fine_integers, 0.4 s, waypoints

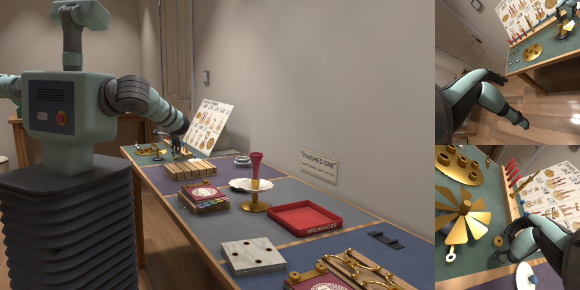R 626 20 835, 0 0 -100, 96 28 0, 42, tips 12 12 104, 18 67 105, 4 66 105. L 378 414 1014, 0 0 -100, -100 0 0, 81, tips 13 10 103, 18 -89 104, 3 -90 105. Base. Camera -794 -1026 1289, 85 48 -23, 49 -87 0
62601,1973,83470,18893,25082,-21,4207,1231,1178,10401,1770,6663,10519,357,6626,10461,37837,41419,101391,22198,-22226,0,8060,1270,1036,10330,1781,-8906,10425,345,-8955,10525,0,0,0

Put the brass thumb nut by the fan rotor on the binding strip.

63356,2416,81472,18889,25064,-2,4250,1242,1139,10399,1732,6707,10517,363,6574,10455,37824,41417,101378,22203,-22234,-7,8060,1270,1036,10330,1781,-8906,10425,345,-8955,10524,-10,-9,0
